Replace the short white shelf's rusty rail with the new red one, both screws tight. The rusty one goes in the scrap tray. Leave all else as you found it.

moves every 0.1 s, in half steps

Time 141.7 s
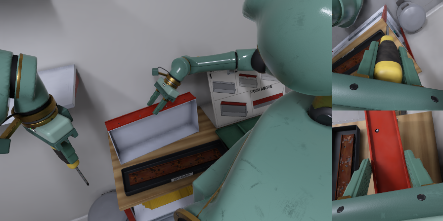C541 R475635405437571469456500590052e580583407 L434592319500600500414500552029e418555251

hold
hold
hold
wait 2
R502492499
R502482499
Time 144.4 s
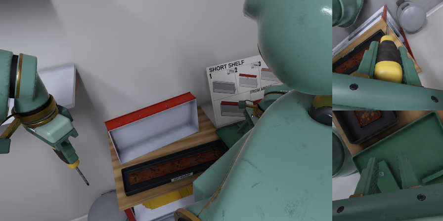C541 R569662383460592498495500600030e648570383 L434592319500600500414500552029e418555251

R575538463501500493500
R552524473e519492476
R526512485501500497500e511498487
R509504492e504502495
R503500498499500498500e501502502
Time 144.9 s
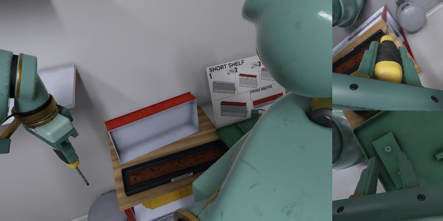C541 R578667378462593499495499600030e653567377 L434592319500600500414500552029e418555251

R502500499e499502503
Re498500501
hold
hold
R494504501500500500495
R487510501
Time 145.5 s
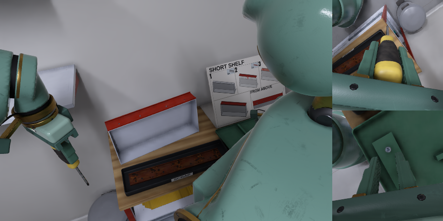C541 R577667378463593498495500600025e652568378 L434592319500600500414500552029e418555251

R478518501500500500497
R474522503500500500494
R480522502
R488520500
R495514498
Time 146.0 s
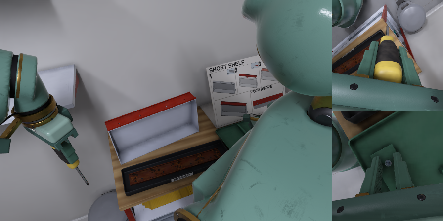C541 R573673378463593498495500600019e646573384 L434592319500600500414500552029e418555251

R499510498
hold
hold
hold
R501500502500500500493
hold
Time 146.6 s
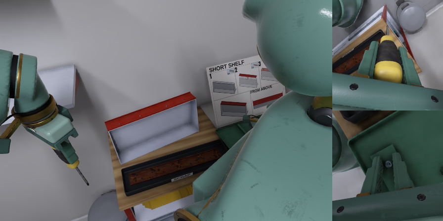C541 R573674378463593498494500600012e646573385 L434592319500600500414500552029e418555251

R500500500500500500496
hold
R500500500500500500497
hold
R500500500500500500497
R500500500500500500497
R500500500501500502497
R500500500501500502497
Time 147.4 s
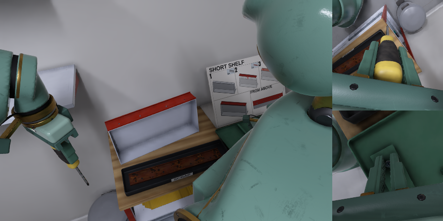C541 R573674378463593498495500600010e646573385 L434592319500600500414500552029e418555251

R502500499500500500497
R502500499500500500497
R500500500500500500497
R500494500500500500497
R500486500500500500497
R501474497
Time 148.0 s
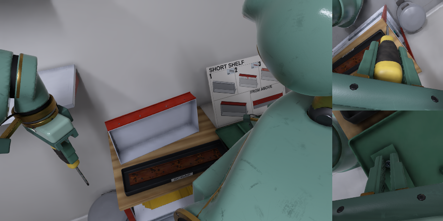C541 R573673378462593498495500600010e647573384 L434592319500600500414500552029e418555251

R499468498
R489472504500502500500
R471478509500506500497
R440484520500512500497
R410488523500516500497
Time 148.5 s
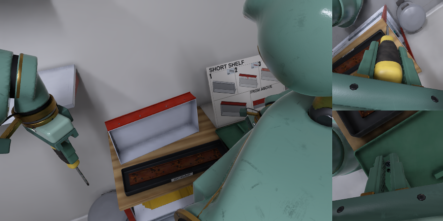C541 R566666380463593500499500600010e645573386 L434592319500600500414500552029e418555251

R383476520501522502497e408532574
R367462512501526502497
R368448501501526502497
R374440488501526502497
R384436480501526502497
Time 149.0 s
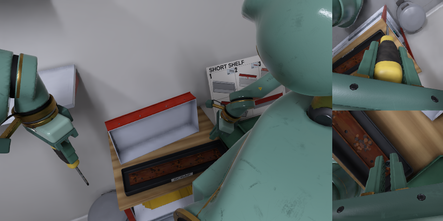C541 R537658382463593507519500598010e616580404 L434592319500600500414500552029e418555251

R390436479501526502497
R390440484500526500497e369488523
R388446489498526501497e369482511
R384450494499524503497
R382454497501524502497
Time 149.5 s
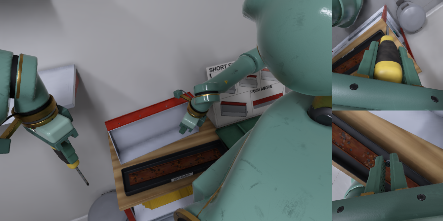C541 R503642379467593516544500590010e581578409 L434592319500600500414500552029e418555251

R381454500501526502497
R381454500501526502497
R380452498501524502497
R381454500501524502497
R386462504498522501497
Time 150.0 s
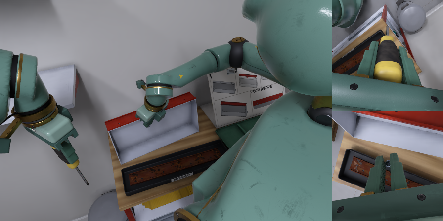C541 R470630379472593524564499577010e550572399 L434592319500600500414500552029e418555251

R392470508499520503497
R407484513501514502500
R425496517501508502500
R454500516
R479502512
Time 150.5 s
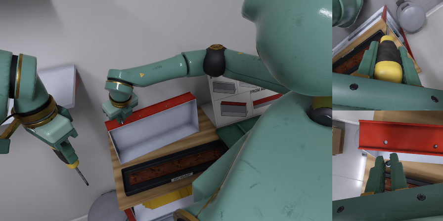C541 R448627381475593526572500569010e532570385 L434592319500600500414500552029e418555251

R493502508
R500502504503500501500
hold
R501500502500500500500
hold
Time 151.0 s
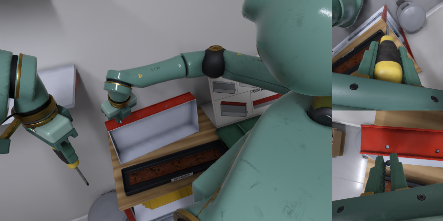C541 R446627383474593527572500569010e531571384 L434592319500600500414500552029e418555251

hold
R497502504
R493504508500500500497
R487508514
R483510519
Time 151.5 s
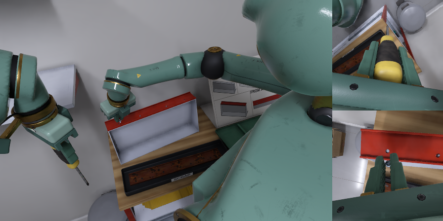C541 R445628385475593527572500569010e530572383 L434592319500600500414500552029e418555251

R485508518
R491506512
R496508505
R499512503
R500514500
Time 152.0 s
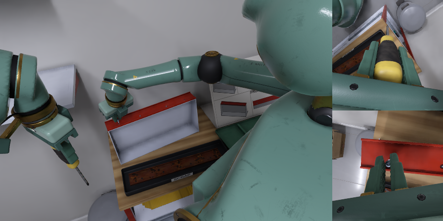C541 R442631388474593527572500569010e528573380 L434592319500600500414500552029e418555251

R502512499
R502508499
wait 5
R500498500
hold
hold
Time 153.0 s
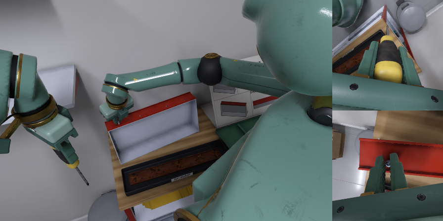C541 R442633388474593527572500569010e528575380 L434592319500600500414500552029e418555251

hold
R503498501500500500497
hold
R501500502
R500502500
R500504500
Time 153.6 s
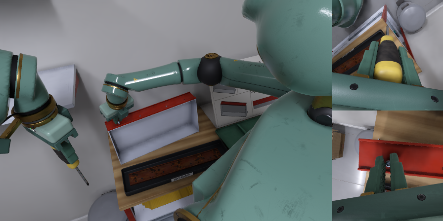C541 R442633388474593527572500569010e528575380 L434592319500600500414500552029e418555251

R500504500
hold
hold
hold
R500498500500500500510
R500498500500500500509
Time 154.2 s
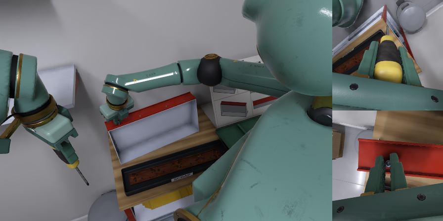C541 R442634388474593527572500569011e528575380 L434592319500600500414500552029e418555251

hold
hold
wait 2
R503492496
R503484494
R504472491
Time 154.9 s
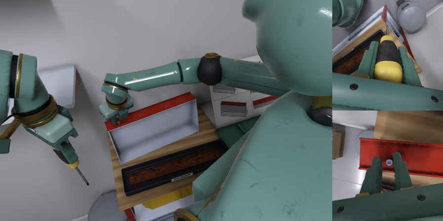C541 R442633387474593527572500569019e528574380 L434592319500600500414500552029e418555251

R505464488
R505466488
R504474491
R503486494
hold
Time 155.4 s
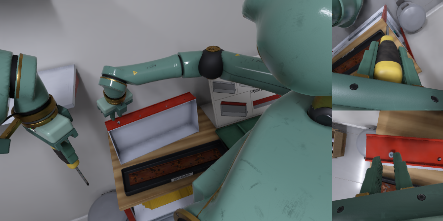C541 R443626385474593527572500569019e529570381 L434592319500600500414500552029e418555251

hold
hold
B500500496
B500500485
B500500470
B500500456
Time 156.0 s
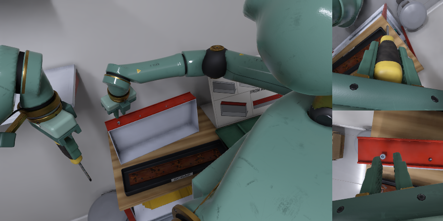C541 R446625388475593528574500567019e533570382 L435592322500600500416500554029e417555257

B500500444
B500500435
B500500430
B500500429
B500500433
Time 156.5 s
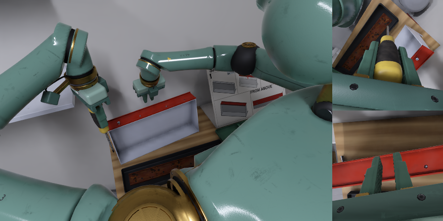C541 R472626409482593533587500549019e556570383 L447592347500600500430500572029e414555289

B500500441
B500500452
B500500466
B500500482
hold
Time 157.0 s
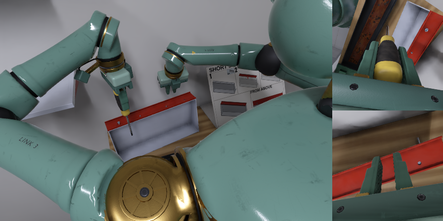C541 R496626421488593535595500532019e572570381 L460592364500600500444500583029e416555310

hold
hold
hold
R503498498500500500503
R511498496
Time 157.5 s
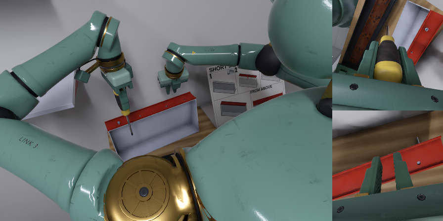C541 R496625420488593535595500532022e572570381 L459592364500600500444500583029e416555310

R526498493
R550496486
R572494481500500500505
R592496476500498500500
R602502470500494500500
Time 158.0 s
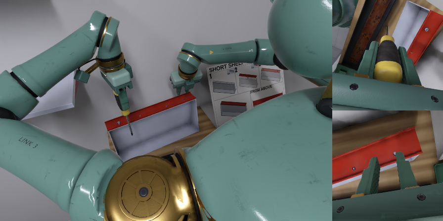C541 R508625417488593536595500532027e589568387 L459592364500600500444500583029e416555310

R607516466499484498500
R606530464499474498500
R602546461499460498500
R601558460499450498503
R602566457498446497500
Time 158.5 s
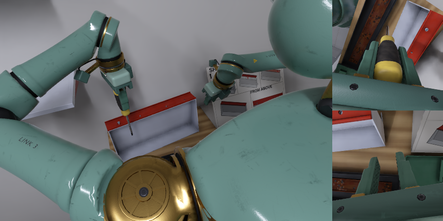C541 R535632407480592532584500554027e622573386 L459592364500600500444500583029e416555310

R603568454498444497500
R600568453499442498500
R600568453499442498500
R601566455499444498500
R603566454499444498500
